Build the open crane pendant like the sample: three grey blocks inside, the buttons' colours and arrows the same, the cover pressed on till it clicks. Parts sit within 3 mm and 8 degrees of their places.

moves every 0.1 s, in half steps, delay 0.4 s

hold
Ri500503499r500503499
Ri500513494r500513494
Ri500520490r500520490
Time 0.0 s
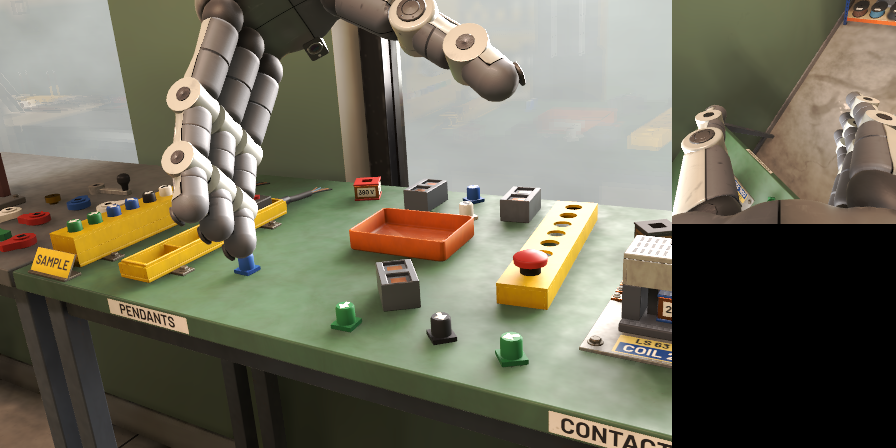C519 R496524351525565428407538502153t500408676i530590678m500590678r470590678e423399416

Ri500528482r500528482
Ri500522485r500522485
Ri500515489r500515489
Ri500508494r500508494
hold
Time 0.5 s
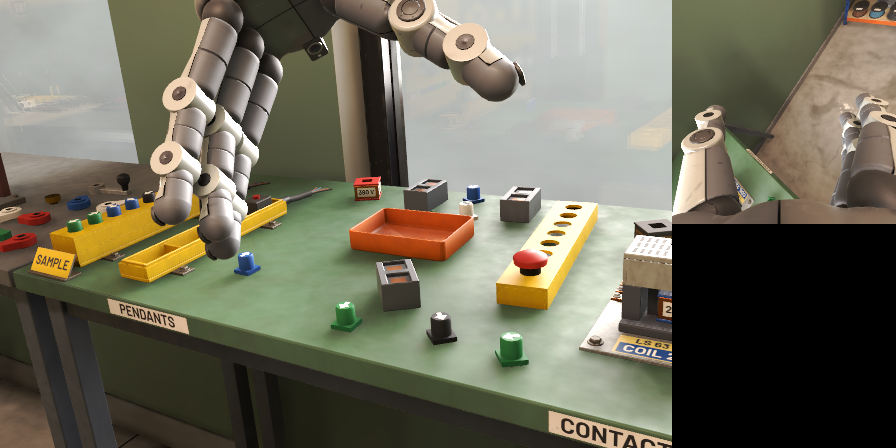C519 R496524351525565428407538502153t500408676i530605672m500590678r470605672e423399416

hold
B505500500
Ri500501499r500501499 B517500500
B529500500
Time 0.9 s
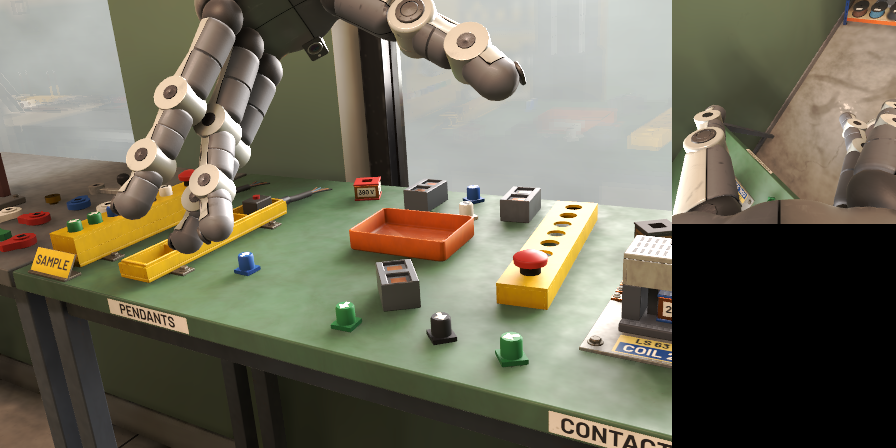C519 R496524351525565428407538502153t500407676i530624657m500590678r470624657e423399416

B532500500
B523500500
Ri500502498r500502498
hold
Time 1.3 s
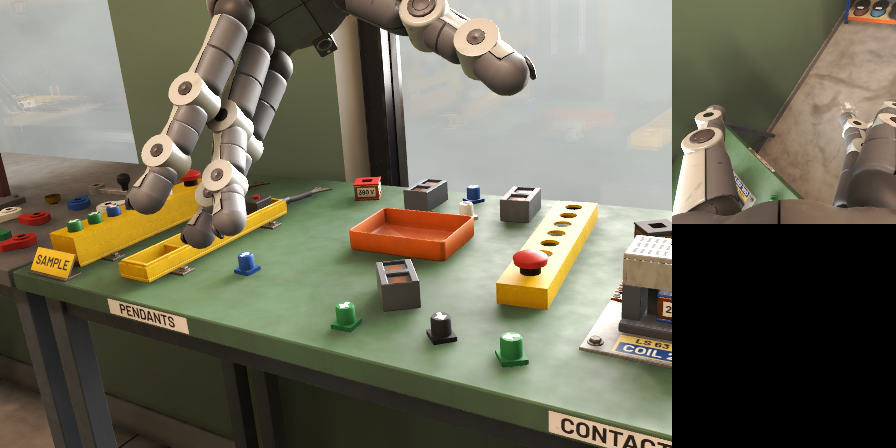C519 R499524353525565429408538502153t500407676i530624658m500590678r470624658e425399417

hold
hold
hold
hold
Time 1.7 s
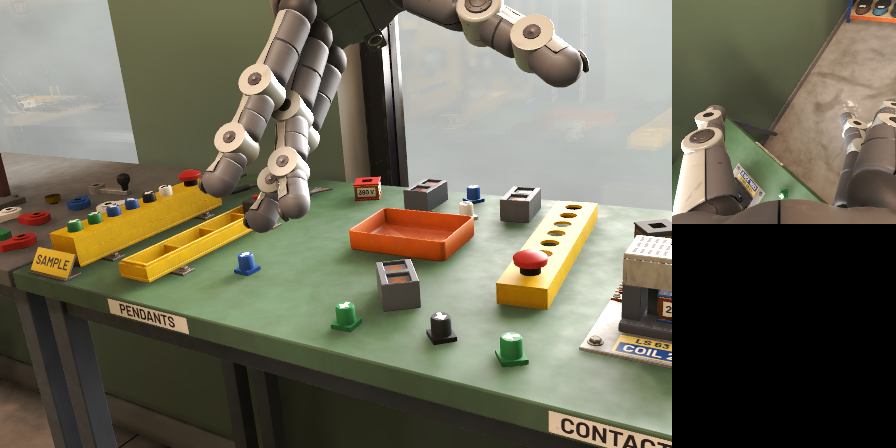C519 R507524358525565428407537502153t500407676i530623659m500590678r470623659e434399423

hold
hold
hold
R499510520t500507500i500502498m500494500r500502498
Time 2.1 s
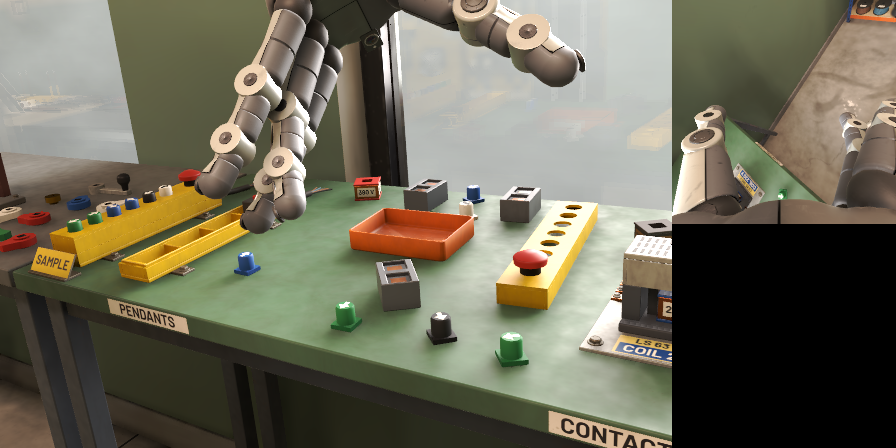C519 R507524358525565428407538502153t500407676i530623659m500590678r470623659e433399423

R497520544502500501500t500512500m500488500
R500528568505496507500t500511500m500489500
R499536583510494512500t500510499m500490499
R498540589511494513500t500508499m500490499
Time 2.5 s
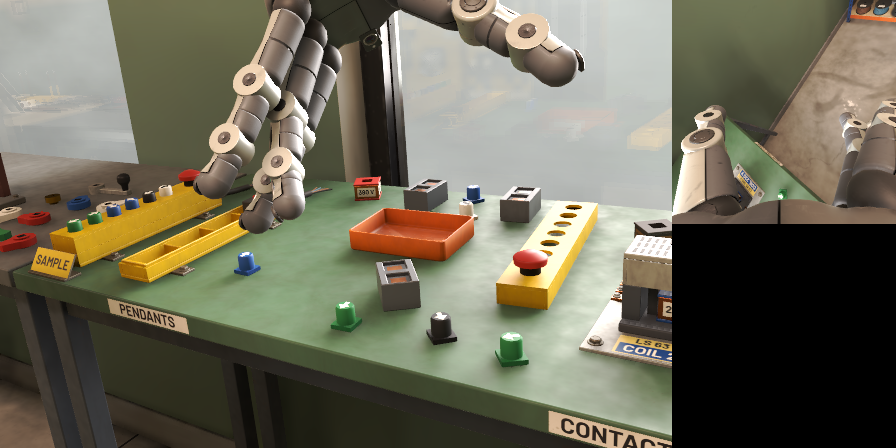C519 R506524358525565428407538502153t500408676i530623659m500590678r470623659e433399423

R499542592513494514500t500507500m500489500
R500542595515494515500t500506500m500488500
R500542595515496515500t500507500m500488500
R500542595513496514500t500507500m500488500
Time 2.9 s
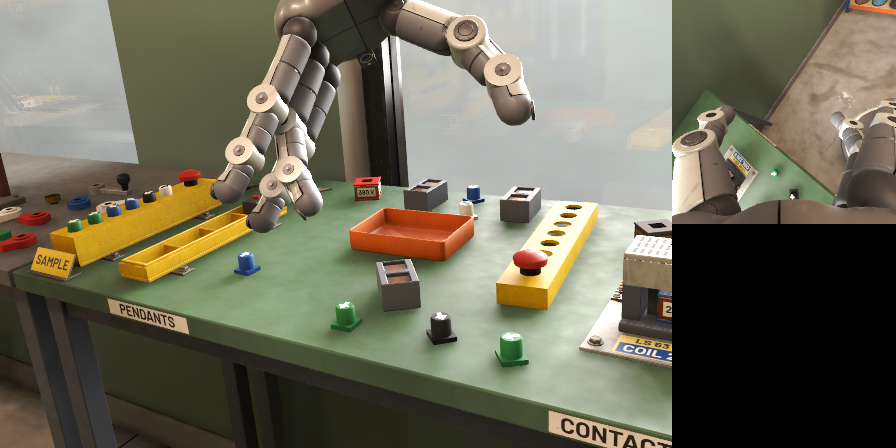C519 R506532374523570432405532501132t500421676i530622660m500576678r470622660e434401426

R499544597513494514500t500508499m500488500
R500542595515496515500t500508499m500488500
R499542592515496515500t500509500m500488500
R501542593515496515500t500509500m500488500
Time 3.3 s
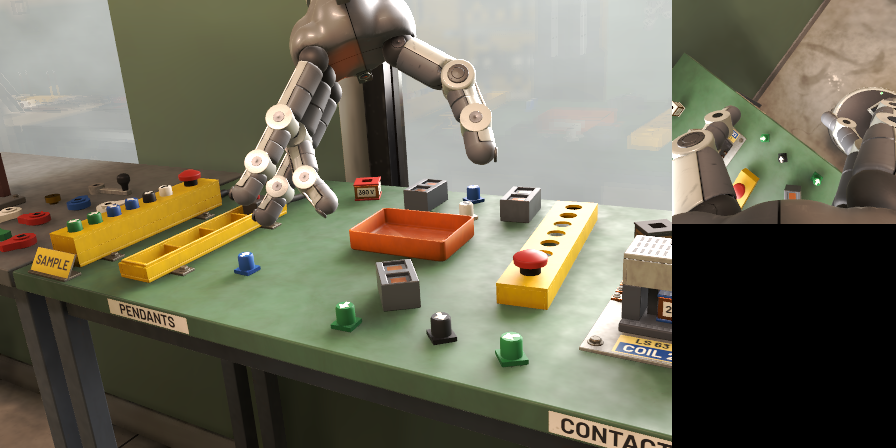C519 R506541396518578440402522500110t500429676i530622660m500562678r470622660e438404428

R500542595515496515500t500510500m500490500
R500542595513496514500t500510500m500495500
R499542592513498514500t500510500m500496500
R499540588513498514500t500511500
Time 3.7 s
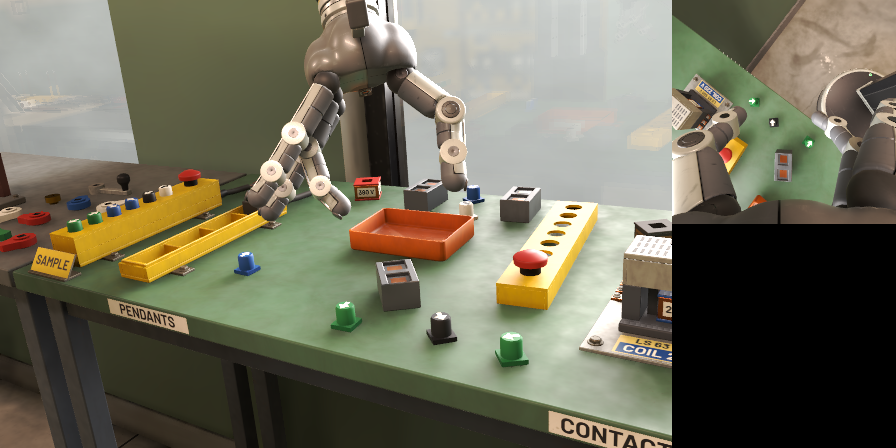C519 R505551417510585449401511498087t500437676i530622660m500548678r470622660e444411431

R500536577511498510500t500512500
R501532550t500503500m500494499
R499526522t500511498i500499500m500480495r500499500
R499516506t500501500i500503497m500499500r500503497
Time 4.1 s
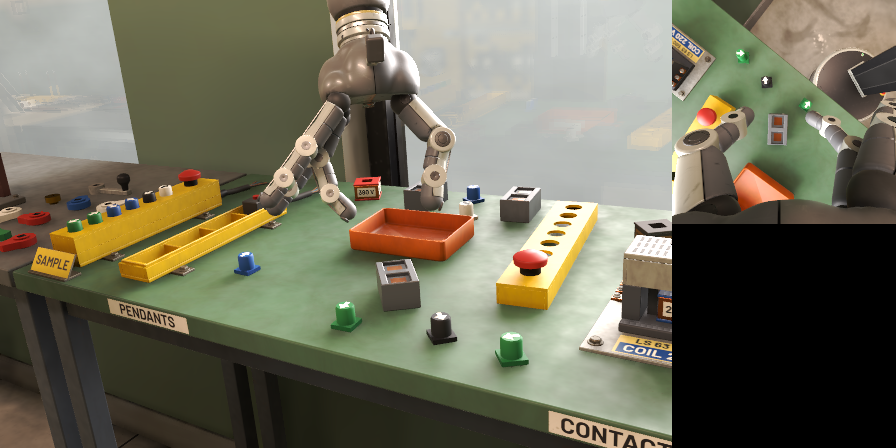C519 R505561439501590457400500497069t500448676i530622660m500540678r470622660e451420435

R501506503t500503500i500505496m500505501r500505496
R500502500502500501500i500505496r500505496
R500500500i500505496m500506501r500505496
Rt500501500
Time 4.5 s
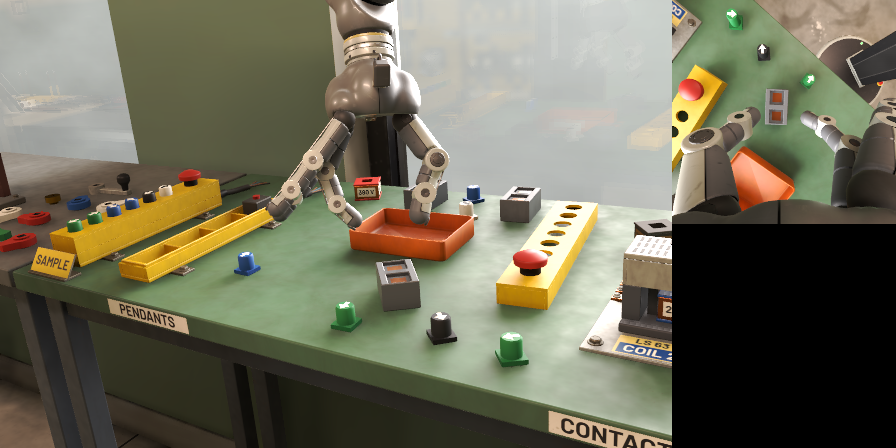C519 R504567449498592460400497496049t500457675i530620661m500529676r470620661e455427438

hold
R501502498
R505520496
R510538494
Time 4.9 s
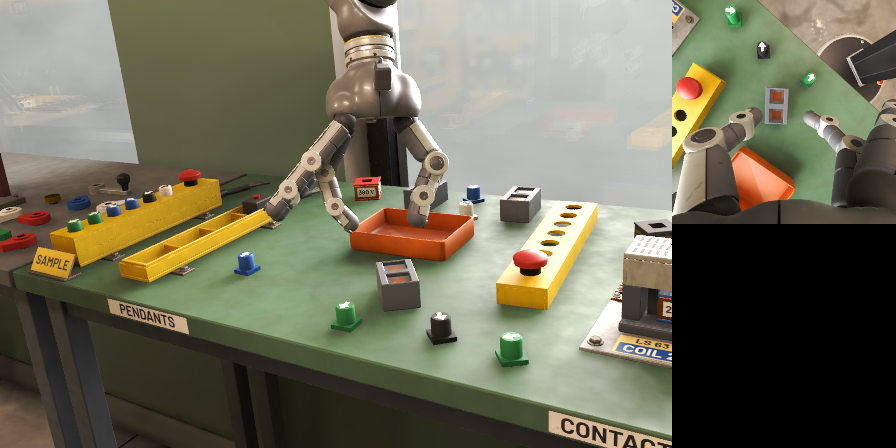C519 R504568449498592461400496496057t500458676i530625657m500538678r470625657e455428438

R514554491
R512560490
R507548490
R501530494
R501516498
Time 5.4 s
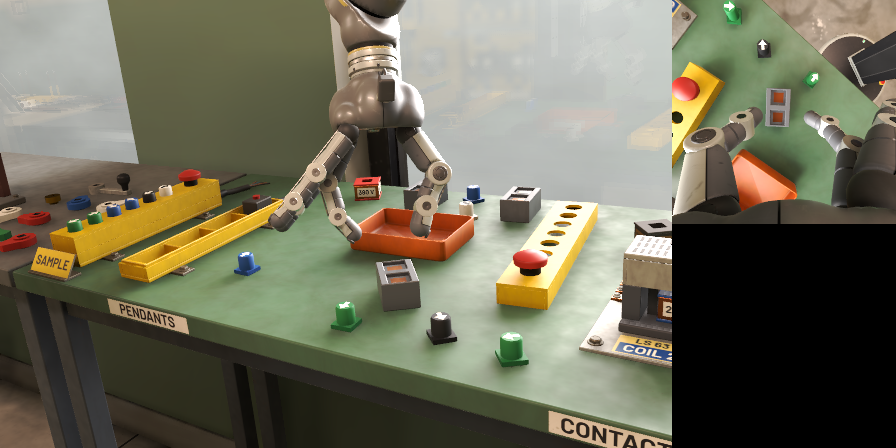C519 R506572448498592461400496496057t500458676i530623658m500539678r470623658e457431439

R501510498
hold
hold
hold
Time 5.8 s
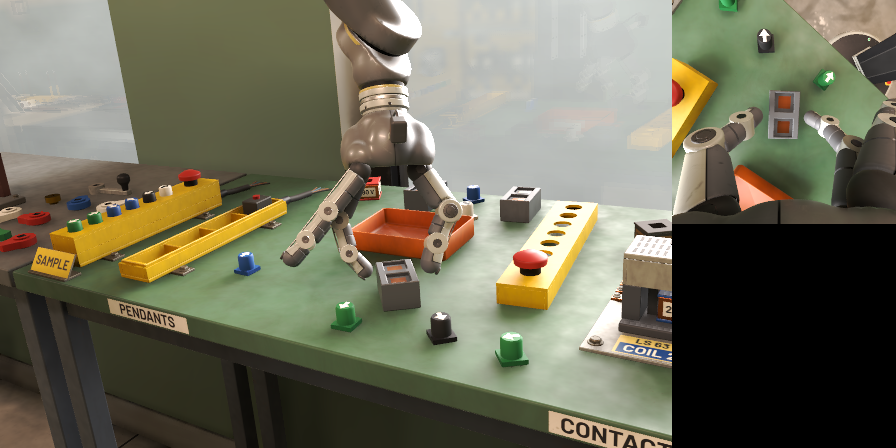C519 R507582446498592461400496496057t500458676i530623658m500539678r470623658e461439440

hold
Rt500504500m500496500
Rt500512500m500489500
Rt500505499i500501499m500492498r500501499
Rt500502500i500502498m500498500r500502498
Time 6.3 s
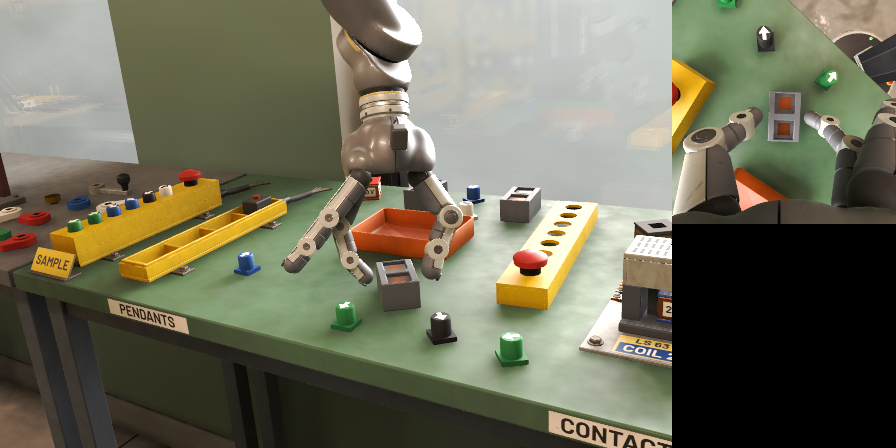C519 R507584446498592461400496496057t500458676i530623658m500539678r470623658e461440440

Rt500505500m500500501
Rt500508499i500501499m500490498r500501499
Rt500516496i500497502m500477493r500497502
Rt500520493i500493505m500467487r500493505
R500496500i500492507m500469488r500492507
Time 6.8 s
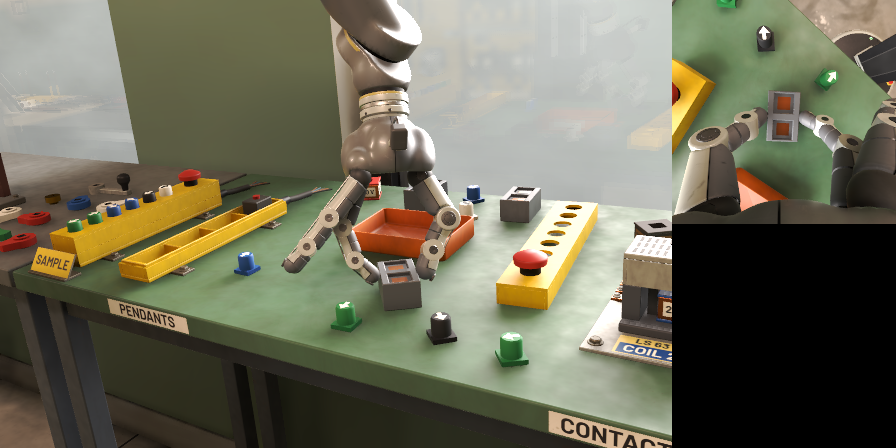C519 R507584446498592461400496496043t500465675i530623659m500531677r470623659e461440440

R497476501t500521493i500494504m500468488r500494504e487480502
R496458503i500497502r500497502
R488456514500510500500i500496503r500496503
R478464525500520500500i500493504r500493504
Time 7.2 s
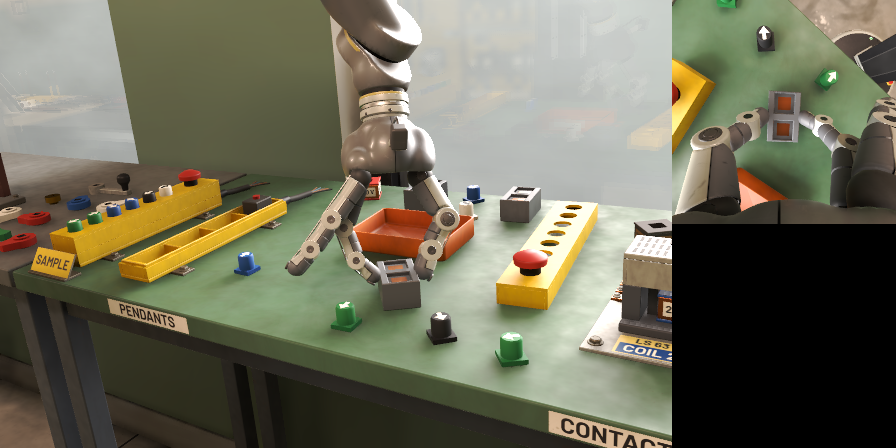C519 R507584446498592461400496496038t500468675i530617664m500529677r470617664e461440440

R479478527500528500500i500495503r500495503
R482486522500534500500i500498501r500498501
R483492520499536502500i500497502r500497502
R483494520499538502500
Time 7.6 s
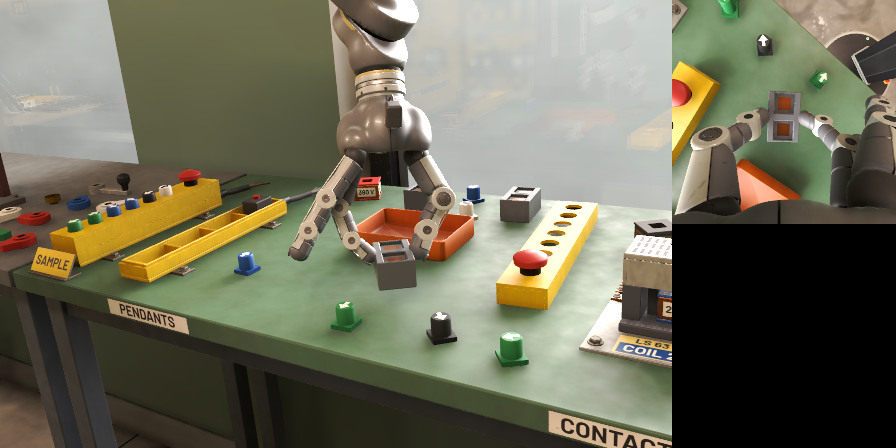C519 R506577447497592461400497499038t500468675i530610669m500529677r470610669e458435440

R483494520500538500500
R483494520500536500500
R483494520500536500500i500500499r500500499
R483496520500536500500
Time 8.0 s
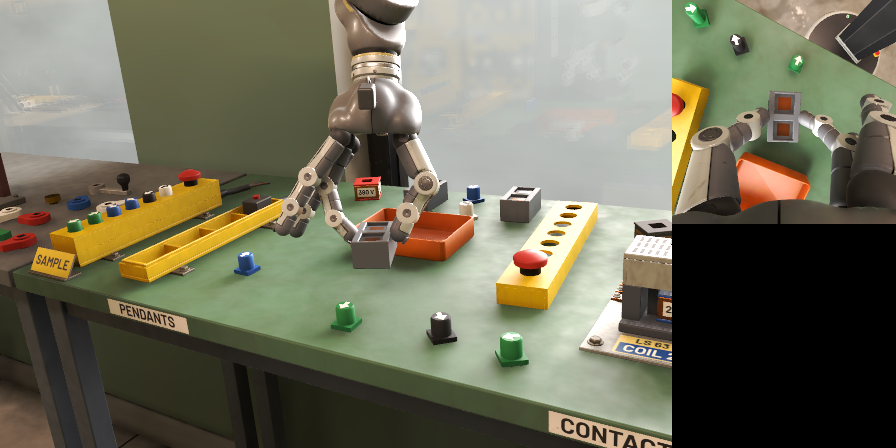C519 R501573453488592463403497523038t500468675i530605672m500529677r470605672e458434441

R483496518502536501500i500500499r500500499
R481496519502536501500i500496502r500496502
R481496519500536500500i500494503r500494503
R483496520500536500500
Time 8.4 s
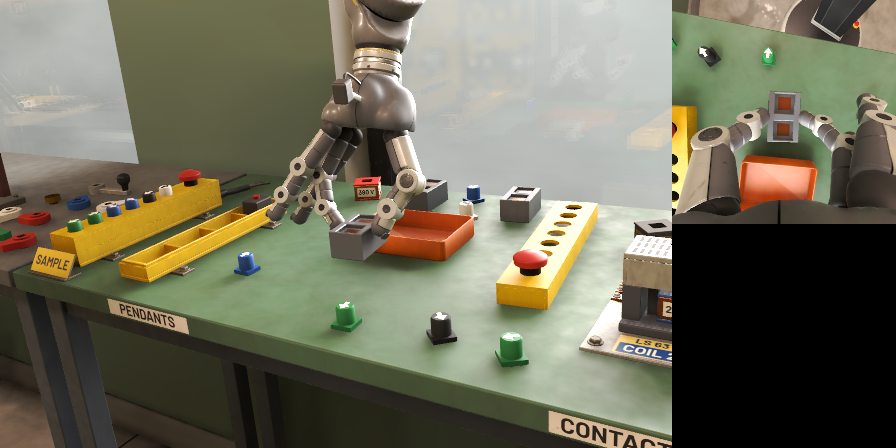C519 R497572458478592468414497551038t500468675i530602674m500529677r470602674e458435441

R483496520500538500500
R482496517502536501500i500497501r500497501
R482498517502536501500
R481498519500536500500
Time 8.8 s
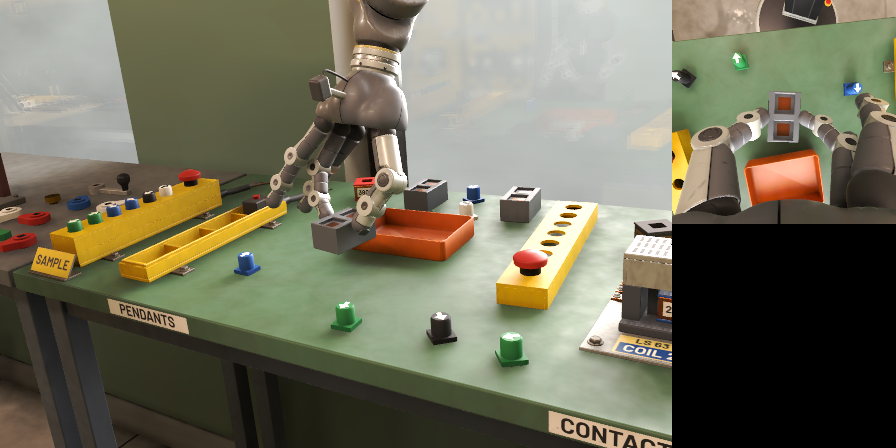C519 R492571463469592476434497575038t500468675i530598675m500529677r470598675e458435440

R480496521500536500500e493490501
R480496521502536501500e493488501
R481498519502536501500
R481498519500536500500
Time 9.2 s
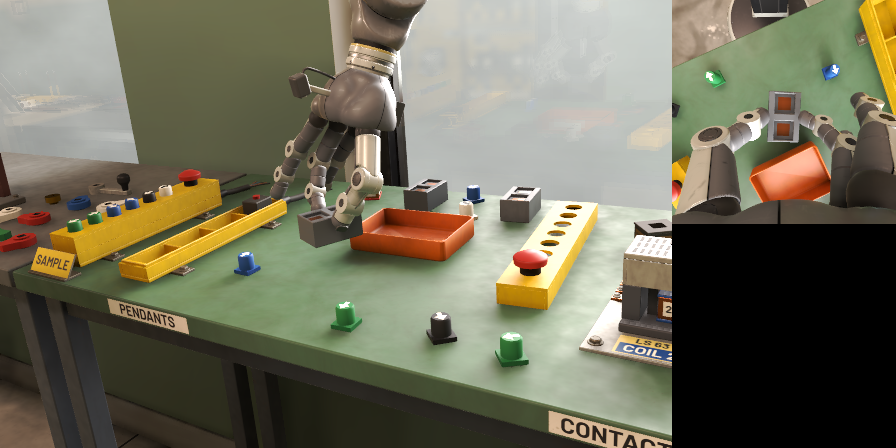C519 R488570467464592485455497589038t500468675i530595676m500529677r470595676e459434439

R481498519500536500500
R481496519500538500500
R479496518502536501500
R479498518502536501500
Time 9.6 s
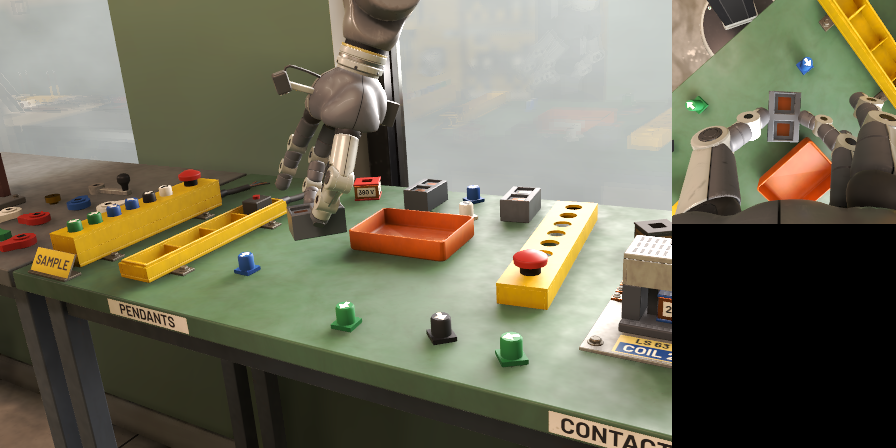C519 R484570472461592496482497598038t500468675i530594676m500529677r470594676e457431439

R481498519500536500500
R480498521500536500500
R480496521501536498500
R479498518501536498500
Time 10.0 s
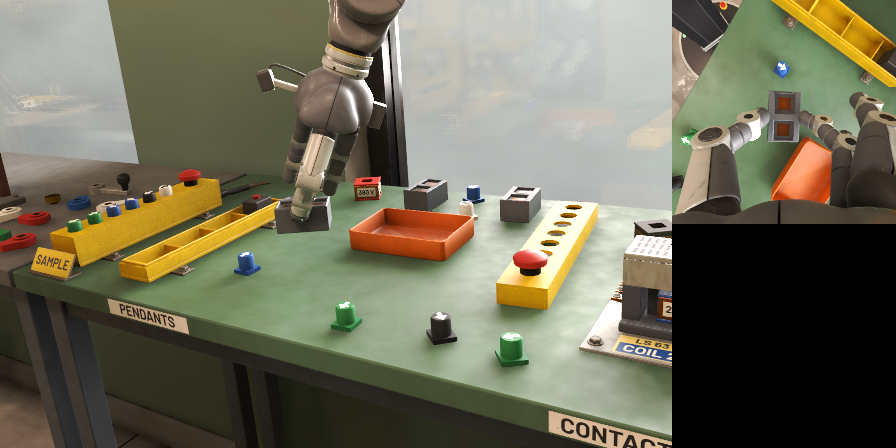C519 R479569477462592509514497599038t500468675i530594676m500529677r470594676e455427438

R479498518502536501500
R480498521502536501500
R480498521500536500500
R478498520500536500500e478484507
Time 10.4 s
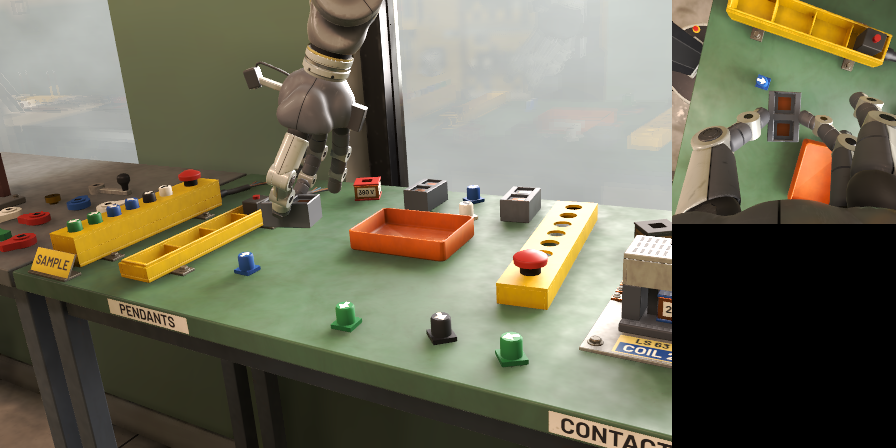C519 R475569482466592518539497592038t500468675i530594676m500529677r470594676e452424438

R476498519500536500500
R478498520500536500500
R480496521500536500500
R478498520500536500500
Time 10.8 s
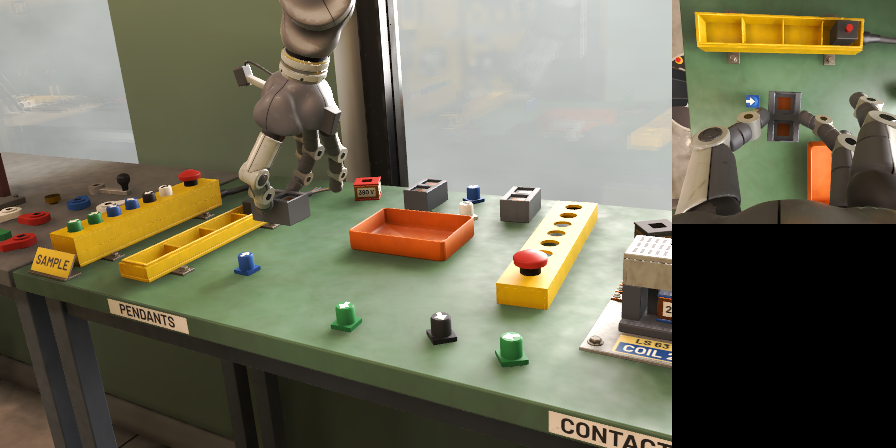C519 R471569486472592527563497578038t500468675i530594676m500529677r470594676e450420437

R478498520501536498500
R478498520501536498500
R480498521500536500500
R480498521502536501500
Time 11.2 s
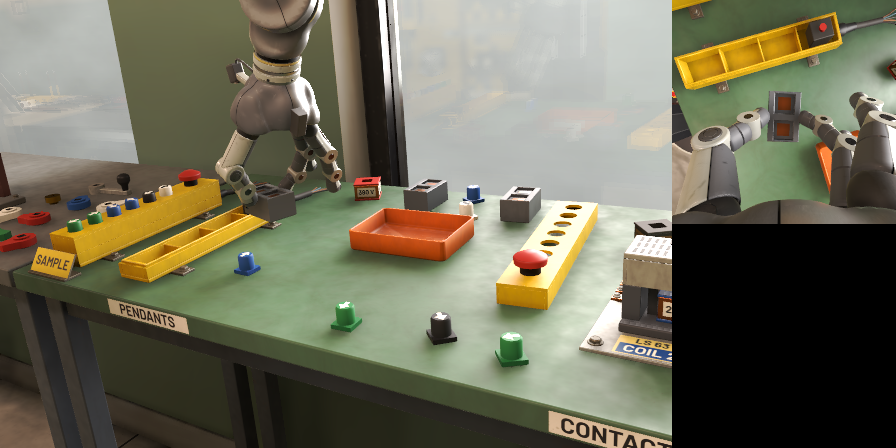C519 R466568491480592534582497557038t500468675i530594676m500529677r470594676e445417439

R483498518502528501500
R487498511500520500500
R490498511501516498500
R490498511500516500500
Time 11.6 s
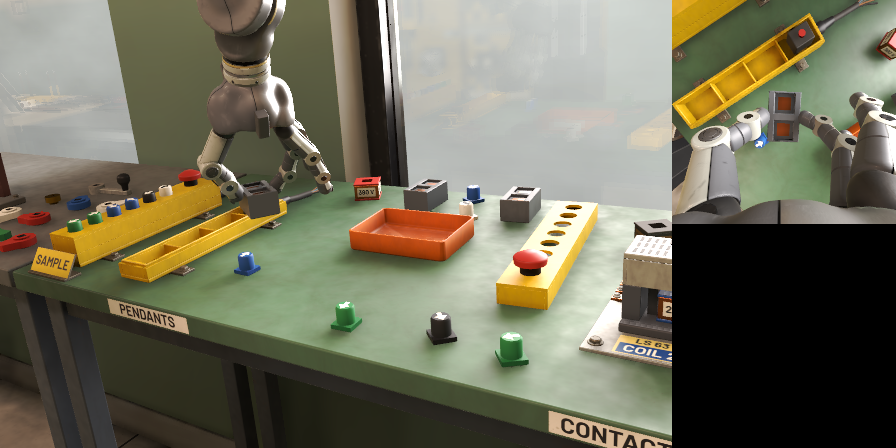C519 R462568496491592538595497531038t500468675i530594676m500529677r470594676e443414438

R487500511500520500500e466494530
R485498515500524500500e439490551
R481498519500530500500e427490557
R480498521501532498500e423492556
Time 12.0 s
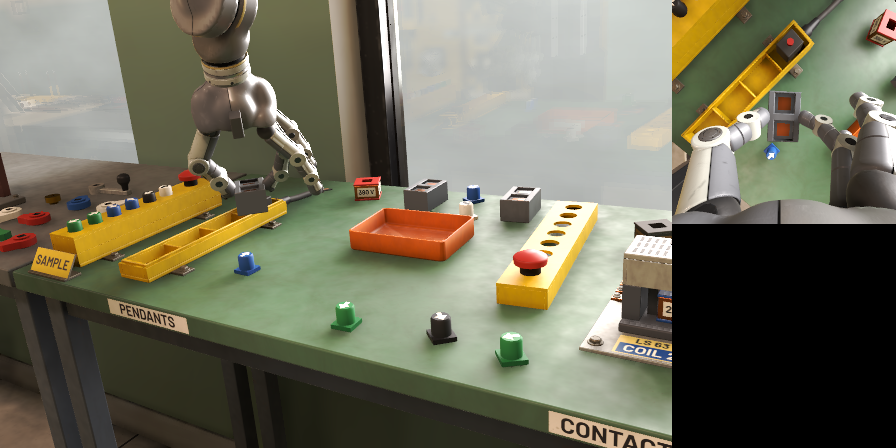C519 R459568499499592539599496513038t500468675i530594676m500529677r470594676e445414435

R483498520501534498500e418496556
R482496522500536500500e413498554
R478498525500538500500e411502548
R478498525501538498500e409506544
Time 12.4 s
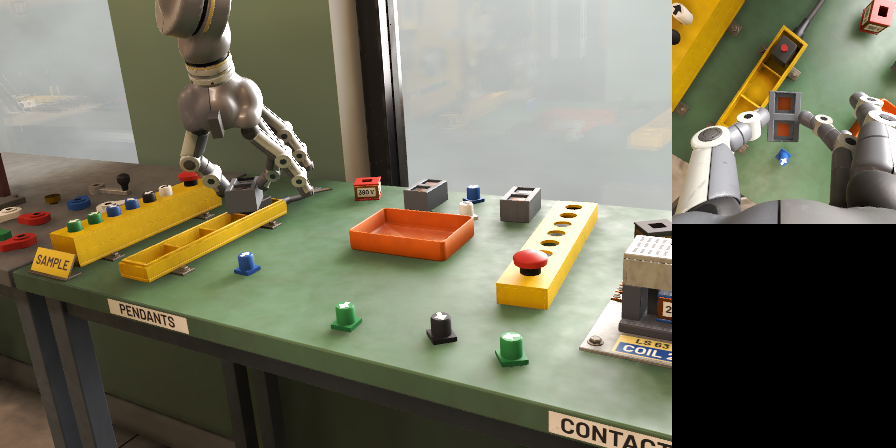C519 R455568502505592538600497495038t500468675i530594676m500529677r470594676e435412444

R479498523499536497500e409510540
R475498525498532499500e417510533
R474500527500526500500
R483506520501514498500
